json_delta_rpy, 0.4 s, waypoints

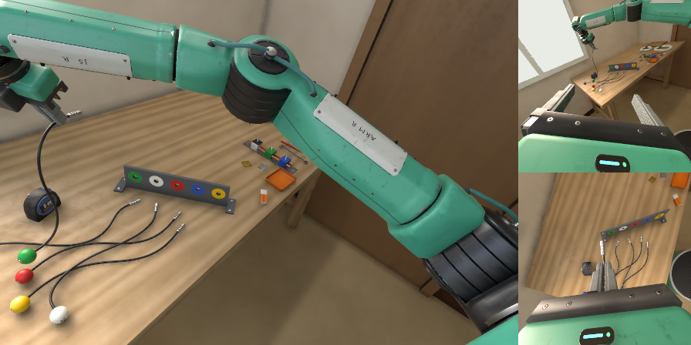R 682 -645 316, -22 -41 -88, -89 46 0, 3. L 568 50 339, 6 -98 -17, -91 2 -42, 110. Camera 500 -113 642, -32 -71 -63, -95 25 20

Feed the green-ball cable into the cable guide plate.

{"right": {"position": {"x": 3.4, "y": -1.8, "z": -3.2}, "rotation": {"roll": -0.3, "pitch": -0.8, "yaw": 0.0}, "grip": 0.00}, "left": {"position": {"x": -0.2, "y": 0.1, "z": 0.1}, "rotation": {"roll": -0.1, "pitch": -0.1, "yaw": 0.0}}}
